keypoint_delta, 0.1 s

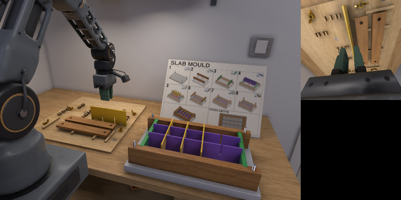R -180 324 792, 0 100 0, -29 0 -96, 16. Base. Camera 463, 0 39 92, 100 -1 0

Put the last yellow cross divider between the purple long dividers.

R500501500500500500500500500 B500500500
